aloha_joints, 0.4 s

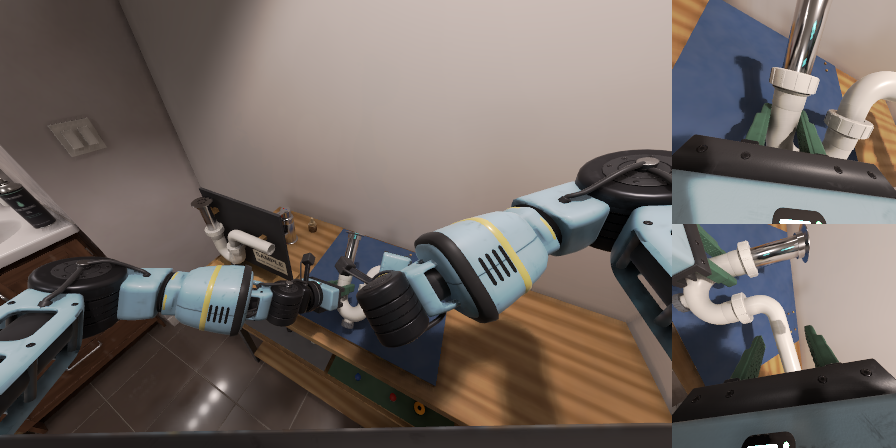R joints 109 22 -114 132 -136 102 43, 410 -121 1050, 73 -23 -64, 60 -23 77, 56. L joints 81 27 -109 102 2 -32 -77, 479 -28 912, 56 -64 -53, -56 -76 33, 35. Torso joints 511. Base. Camera 106 0 1447, 77 -1 -64, -1 -100 0
[1.417, 0.472, -1.909, 1.788, 0.043, -0.551, -1.345, 0.32, 1.899, 0.390, -1.986, 2.312, -2.366, 1.777, 0.747, 0.51, 0.511, 0.000, 0.000, 0.000]

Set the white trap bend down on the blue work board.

[1.638, 0.261, -2.053, 1.735, 0.710, -0.758, -1.364, 0.22, 2.002, 0.548, -1.936, 2.304, -2.314, 1.704, 0.640, 0.51, 0.512, 0.000, 0.000, 0.000]
